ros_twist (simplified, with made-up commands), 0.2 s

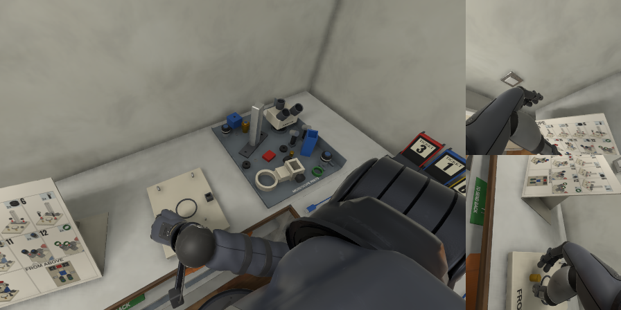R 369 -65 58, 26 -33 -91, 80 60 1, 29, tips 15 25 124, 24 69 126, 7 68 125, -10 40 66, -21 39 59. L 550 200 443, 0 0 -100, -100 0 0, 96, tips 15 12 123, 21 -106 124, 4 -106 125, -13 -107 122, -28 -104 102. Base. Head -40 50. Camera 109 -49 645, 49 -41 -77, -64 -76 0

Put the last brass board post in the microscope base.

right_twist: {linear: {x: 0.000, y: 0.000, z: 0.000}, angular: {x: 0.00, y: 0.00, z: 0.00}}
right_gripper: {position: 0.047}
right_thumb: {thumb_x: 0.000, thumb_y: -0.107, thumb_z: 0.009}
right_index: {index_x: -0.020, index_y: 0.113, index_z: 0.007}
right_middle: {middle_x: -0.010, middle_y: -0.101, middle_z: -0.115}
right_ring: {ring_x: 0.000, ring_y: 0.000, ring_z: 0.000}
right_little: {little_x: 0.000, little_y: 0.000, little_z: 0.000}
left_twist: {linear: {x: 0.000, y: 0.000, z: 0.000}, angular: {x: 0.00, y: 0.00, z: 0.00}}
left_gripper: {position: 0.096}
left_thumb: {thumb_x: 0.000, thumb_y: 0.000, thumb_z: 0.000}
left_index: {index_x: 0.000, index_y: 0.000, index_z: 0.000}
left_middle: {middle_x: 0.000, middle_y: 0.000, middle_z: 0.000}
left_ring: {ring_x: 0.000, ring_y: 0.000, ring_z: 0.000}
left_little: {little_x: 0.000, little_y: 0.000, little_z: 0.000}
cmd_vel: {linear: {x: 0.000, y: 0.000}, angular: {z: 0.00}}
head: {pan: 0.00, tilt: 0.00}
